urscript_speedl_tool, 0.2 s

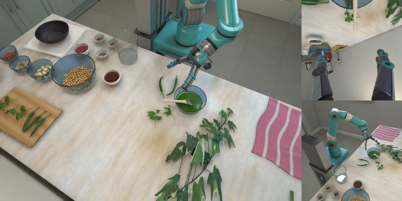R 95 519 425, -71 59 -39, 38 -16 -91, 106, tips 0 -64 122, 10 63 123, -10 63 123. Camera 718, -1 85 52, 100 1 0

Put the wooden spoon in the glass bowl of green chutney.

halt
